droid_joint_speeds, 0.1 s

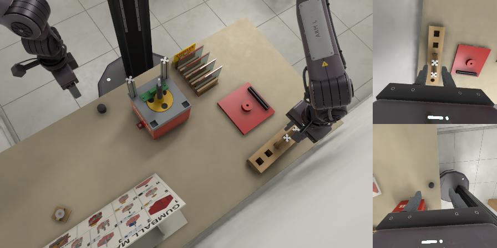R joints 118 54 -122 132 -72 6 50, 357 -204 1002, 0 0 -100, -91 -42 -1, 70. L joints 101 37 -131 46 -70 29 41, 604 442 970, 0 0 -100, -87 -49 0, 34. Torso joints 788. Base. Camera 816 9 1783, -34 13 -93, 18 98 7

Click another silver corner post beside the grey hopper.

[0.00, -0.01, 0.00, -0.01, 0.00, 0.00, 0.00, 0.36, -0.17, -0.03, 0.03, -0.09, 0.12, -0.01, 0.02, 0.69, -0.001, 0.000, 0.000, 0.00]
